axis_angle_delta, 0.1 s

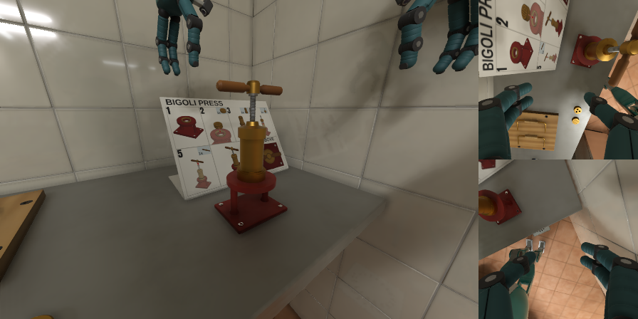R 479 -298 305, 1 0 -100, 19 -98 0, 69, tips 0 -44 145, 12 43 146, -12 42 147. L 563 118 321, 1 0 -100, -71 -70 -1, 79, tips 0 49 145, 12 -48 146, -12 -47 147. Base. Head 0 17. Camera 196 0 230, 96 0 -30, 0 -100 0

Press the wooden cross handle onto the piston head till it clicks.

done
